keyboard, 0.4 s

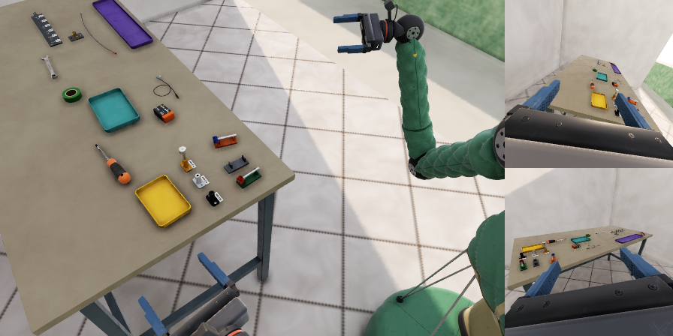R 267 605 1021, -100 7 0, -2 -26 97, 110. L -126 576 227, -65 8 75, 75 -1 66, 103. Camera 1646, 0 78 63, 100 0 0

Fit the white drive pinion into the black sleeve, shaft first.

R> a1 f1 L> a5 f25 w80 k4 q2 l4 x10
